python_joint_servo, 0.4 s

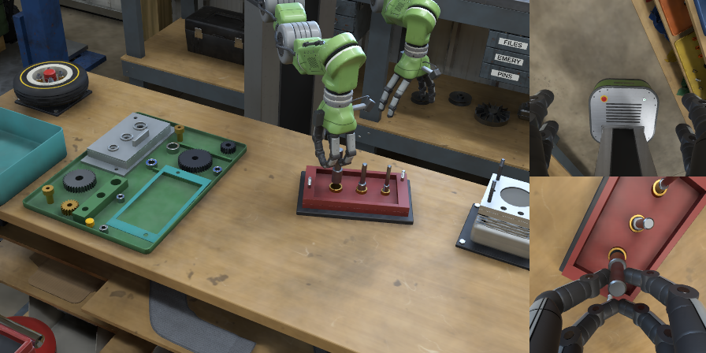R joints 19 26 40 51 109 160 97, 585 -368 111, 0 0 -100, 99 -11 0, 9, tips 18 -12 146, 18 12 146, -18 5 145, -18 -5 146. L joints -26 -38 82 65 125 141 -118, 386 46 31, 0 0 -100, 0 -100 0, 126, tips 18 74 147, 18 -74 147, -18 -74 147, -18 74 147. Torso joints 678. Base. Camera 1546 -1172 984, -67 44 -60, 54 84 2
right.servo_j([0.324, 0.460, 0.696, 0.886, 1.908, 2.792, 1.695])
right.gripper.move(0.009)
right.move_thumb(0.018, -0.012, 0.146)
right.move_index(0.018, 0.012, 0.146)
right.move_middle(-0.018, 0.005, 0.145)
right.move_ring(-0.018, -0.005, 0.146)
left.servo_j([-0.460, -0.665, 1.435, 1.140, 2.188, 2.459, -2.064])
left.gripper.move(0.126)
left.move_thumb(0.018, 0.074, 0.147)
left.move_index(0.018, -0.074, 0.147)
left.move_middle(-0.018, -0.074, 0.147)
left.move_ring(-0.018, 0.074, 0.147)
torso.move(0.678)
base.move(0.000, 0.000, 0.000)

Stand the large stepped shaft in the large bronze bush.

right.servo_j([0.323, 0.461, 0.651, 0.923, 1.934, 2.766, 1.720])
right.gripper.move(0.000)
right.move_thumb(0.018, 0.008, 0.135)
right.move_index(0.018, -0.017, 0.129)
right.move_middle(-0.018, -0.023, 0.127)
right.move_ring(-0.018, 0.024, 0.127)
